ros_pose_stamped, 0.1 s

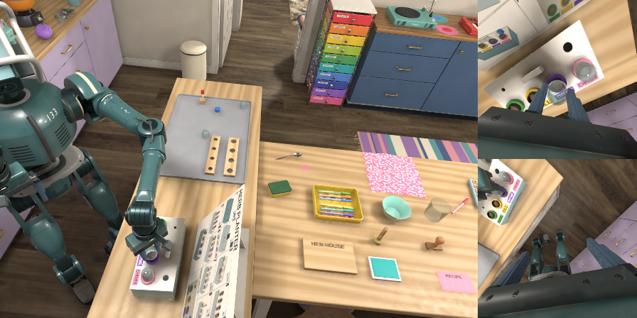R 383 -165 378, 0 0 -100, 0 -100 0, 110. L 576 46 130, -2 -1 -100, -9 -100 1, 37. Base. Camera 1055 -180 1084, -42 55 -72, 74 66 7
right_pose: {position: {x: 0.3827, y: -0.1647, z: 0.3778}, orientation: {x: -1.000, y: 0.001, z: 0.000, w: 0.001}}
right_gripper: {position: 0.1100}
left_pose: {position: {x: 0.5756, y: 0.0461, z: 0.1302}, orientation: {x: 0.999, y: -0.046, z: -0.008, w: 0.005}}
left_gripper: {position: 0.0365}
base: {forward: 0.0000, left: 0.0000, turn_left: 0.000}

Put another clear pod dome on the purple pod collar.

right_pose: {position: {x: 0.3829, y: -0.1647, z: 0.3776}, orientation: {x: -1.000, y: 0.001, z: 0.000, w: 0.001}}
left_pose: {position: {x: 0.5757, y: 0.0472, z: 0.1232}, orientation: {x: 0.999, y: -0.046, z: -0.008, w: 0.005}}
left_gripper: {position: 0.0349}
base: {forward: -0.0002, left: -0.0001, turn_left: 0.000}
